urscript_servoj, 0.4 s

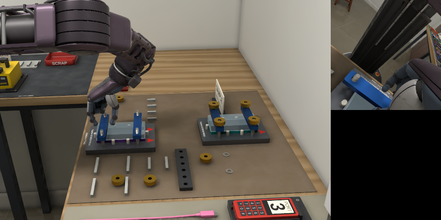R joints 100 38 -124 96 132 -76 -116, 393 -144 55, -1 -4 -100, -91 40 -1, 17, tips 13 19 104, 13 60 106, 5 36 61, -9 35 53, -18 33 48. Torso joints 617. Base. Camera 190 -968 537, 36 80 -48, 91 -42 -2
servoj([1.7496, 0.6603, -2.1720, 1.6670, 2.3115, -1.3212, -2.0169])
rq_move(203)
set_thumb([0.013, 0.019, 0.104])
set_index([0.013, 0.060, 0.106])
set_middle([0.005, 0.036, 0.061])
set_ring([-0.009, 0.035, 0.053])
set_little([-0.018, 0.033, 0.048])
set_torso([0.617])
set_base([0.000, 0.000, 0.0000])

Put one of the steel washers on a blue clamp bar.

servoj([1.7751, 0.6819, -2.1579, 1.6703, 2.3292, -1.3424, -1.9912])
set_middle([0.005, 0.036, 0.062])
set_ring([-0.009, 0.034, 0.054])
set_little([-0.018, 0.034, 0.049])
set_base([0.000, 0.000, -0.0001])
